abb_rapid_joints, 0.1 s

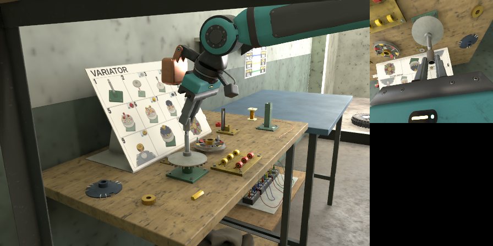R joints 17 -15 115 -4 54 10, 573 -172 155, 40 -19 -90, 43 90 0, 19. Camera 455 563 344, 16 -95 -26, -99 -16 -2
MoveAbsJ [17.1,-14.7,114.6,-4.5,53.9,10.3], vmax, fine, tool0;
g_MoveTo 18.7;

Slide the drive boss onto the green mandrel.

MoveAbsJ [17.1,-14.6,116.0,-4.6,52.4,10.5], vmax, fine, tool0;
g_MoveTo 15.8;
